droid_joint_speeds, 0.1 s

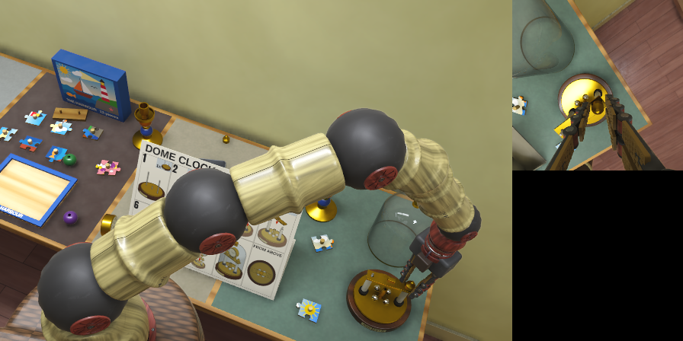R joints 63 54 9 79 0 38 161, 348 -616 139, 0 0 -100, -70 -71 0, 28. Torso joints 388. Base. Camera -265 -241 1245, 61 3 -79, 15 -98 9

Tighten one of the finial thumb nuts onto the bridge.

[0.01, -0.05, 0.05, 0.01, 0.07, -0.06, -2.16, 0.79, 0.000, 0.000, 0.000, 0.00]
